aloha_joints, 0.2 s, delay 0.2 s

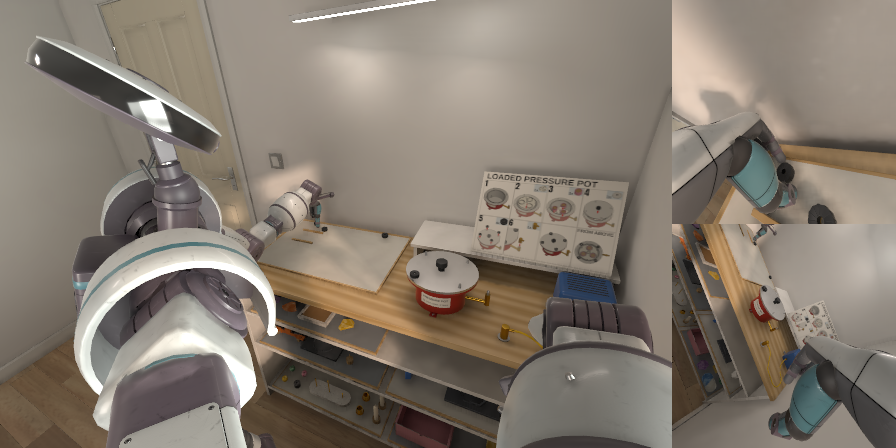R joints 46 103 -36 128 87 -34 -28, 545 -452 1138, 37 -27 -89, 58 81 -1, 34, tips 21 21 153, 21 96 155, 9 54 93. L joints 43 38 14 63 -1 -75 45, 673 832 856, -1 0 -100, -31 -95 1, 23, tips 22 -28 153, 22 -89 155, 8 -55 93. Torso joints 527. Base. Camera 76 -598 1640, 39 79 -46, 87 -49 -10
[0.749, 0.662, 0.248, 1.102, -0.015, -1.315, 0.791, 0.19, 0.022, -0.028, 0.153, 0.022, -0.089, 0.155, 0.008, -0.055, 0.093, 0.798, 1.803, -0.635, 2.232, 1.511, -0.601, -0.497, 0.29, 0.021, 0.021, 0.153, 0.021, 0.096, 0.155, 0.009, 0.054, 0.093, 0.527, 0.000, 0.000, 0.000]

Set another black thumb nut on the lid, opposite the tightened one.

[0.749, 0.662, 0.248, 1.102, -0.015, -1.315, 0.791, 0.12, 0.022, -0.034, 0.153, 0.023, -0.081, 0.155, 0.008, -0.054, 0.093, 0.798, 1.802, -0.635, 2.232, 1.511, -0.601, -0.497, 0.29, 0.021, 0.021, 0.153, 0.021, 0.096, 0.155, 0.009, 0.055, 0.092, 0.527, 0.000, 0.000, 0.000]
